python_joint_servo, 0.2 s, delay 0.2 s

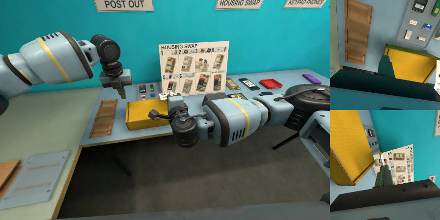R joints 116 26 -104 121 2 -87 12, 574 -43 944, 96 13 -24, 24 3 97, 0. L joints 128 27 -95 75 94 -88 56, 620 170 929, 6 1 -100, 14 -99 0, 0. Torso joints 362. Base. Head -3 47. Camera 210 -4 1262, 68 -4 -73, -5 -100 0
right.servo_j([2.030, 0.449, -1.821, 2.119, 0.038, -1.518, 0.201])
right.gripper.move(0.000)
left.servo_j([2.233, 0.470, -1.657, 1.312, 1.639, -1.544, 0.977])
left.gripper.move(0.000)
torso.move(0.362)
base.move(0.000, 0.000, 0.000)
head.move(-0.052, 0.819)

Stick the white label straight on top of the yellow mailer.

right.servo_j([1.975, 0.201, -1.814, 1.990, 0.017, -1.645, 0.223])
left.servo_j([2.236, 0.470, -1.656, 1.313, 1.640, -1.545, 0.978])
left.gripper.move(0.003)
torso.move(0.361)
